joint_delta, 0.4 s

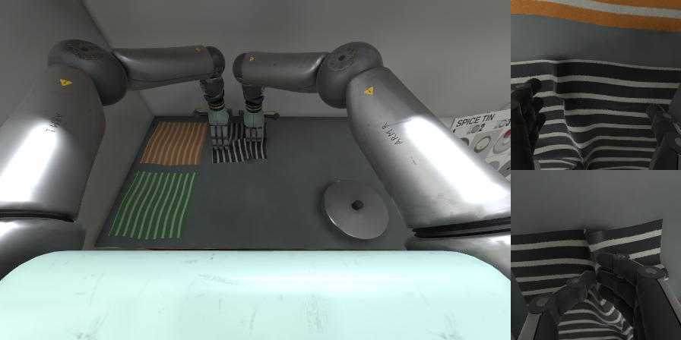R joints 99 -9 -127 49 -65 31 -26, 640 5 820, -2 -1 -100, -100 4 2, 0, tips 0 -9 144, 23 10 147, 0 8 145, -23 10 147. L joints 98 12 -120 61 -70 21 -41, 651 142 818, -2 0 -100, 100 -2 -2, 123, tips 0 71 145, 23 -70 147, 0 -70 146, -23 -69 147. Torso joints 662. Base. Head 0 58. Camera 125 1 1374, 53 0 -85, 0 -100 0

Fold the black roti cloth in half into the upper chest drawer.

Rt500504498i500500500m500494498r500500500 L497505503512502492507500t500500500i500500500m500500500r500500500 B500500500 E501500
